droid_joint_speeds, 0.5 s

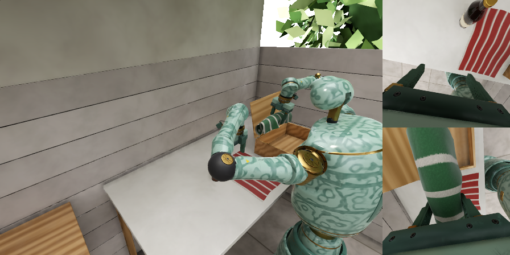R joints 134 43 -93 124 -105 112 -45, 395 -152 329, 20 0 -98, -98 1 -20, 62. L joints 127 66 -91 129 159 -126 111, 359 270 294, 0 -1 -100, 1 -100 1, 100. Torso joints 283. Base. Camera -126 902 827, 71 -55 -44, -64 -77 -5

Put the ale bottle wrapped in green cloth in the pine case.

[0.15, 0.71, -0.30, 0.03, -0.12, 0.32, -0.82, 0.52, 0.00, 0.00, 0.00, 0.00, 0.00, 0.00, 0.00, 0.09, 0.000, 0.000, 0.001, 0.000]
